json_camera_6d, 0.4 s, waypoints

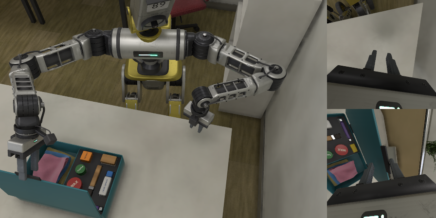R -402 186 838, -13 94 32, -18 30 -94, 44. L 135 76 1165, 0 57 82, 81 49 -33, 28. Base. Camera 1132, 0 -57 -82
{"right": {"position": [-0.402, 0.186, 0.838], "rotation": [0.974, 0.184, -0.132, -0.183, 0.298, -0.937], "gripper": 0.044}, "left": {"position": [0.135, 0.076, 1.165], "rotation": [0.590, -0.663, 0.461, 0.808, 0.487, -0.333], "gripper": 0.028}, "base": [0.000, 0.000, 0.000]}

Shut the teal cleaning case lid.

{"right": {"position": [-0.395, 0.161, 0.861], "rotation": [0.974, 0.183, -0.133, -0.185, 0.309, -0.933], "gripper": 0.044}, "left": {"position": [0.135, 0.076, 1.165], "rotation": [0.590, -0.663, 0.461, 0.808, 0.486, -0.333], "gripper": 0.028}, "base": [0.000, 0.000, 0.000]}
